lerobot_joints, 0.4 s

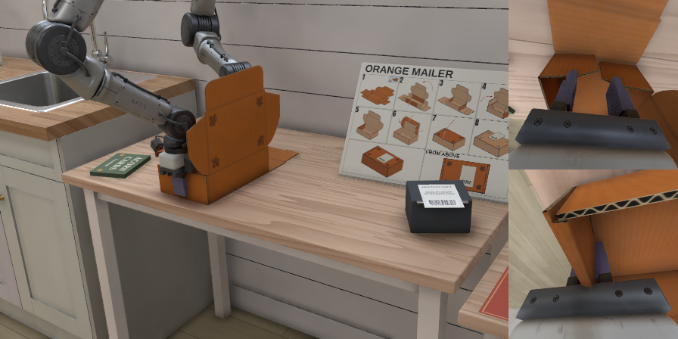R joints -35 30 -38 100 -2 -55 72, 35 -222 804, 0 0 -100, 40 92 0, 10. L joints -17 7 -53 97 -9 -82 -61, 126 -5 860, -1 0 -100, 90 -43 -1, 46. Torso joints 618. Base. Camera 572 -1533 1395, -24 90 -36, 97 24 -6
{"right_j1.pos": -34.9, "right_j2.pos": 30.3, "right_j3.pos": -37.9, "right_j4.pos": 99.9, "right_j5.pos": -1.6, "right_j6.pos": -54.9, "right_j7.pos": 71.6, "right_grip.pos": 10, "left_j1.pos": -17.0, "left_j2.pos": 7.3, "left_j3.pos": -53.4, "left_j4.pos": 97.1, "left_j5.pos": -9.4, "left_j6.pos": -81.7, "left_j7.pos": -60.9, "left_grip.pos": 49, "t1.pos": 618.5, "forward.pos": 0.0, "left.pos": 0.0, "turn_left.pos": 0.0}

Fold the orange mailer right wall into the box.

{"right_j1.pos": -34.7, "right_j2.pos": 28.3, "right_j3.pos": -37.8, "right_j4.pos": 102.8, "right_j5.pos": -5.5, "right_j6.pos": -65.9, "right_j7.pos": 72.0, "right_grip.pos": 5, "left_j1.pos": -16.9, "left_j2.pos": 7.3, "left_j3.pos": -53.3, "left_j4.pos": 96.1, "left_j5.pos": -9.4, "left_j6.pos": -80.3, "left_j7.pos": -60.7, "left_grip.pos": 49, "t1.pos": 617.0, "forward.pos": -0.1, "left.pos": 0.0, "turn_left.pos": 0.0}
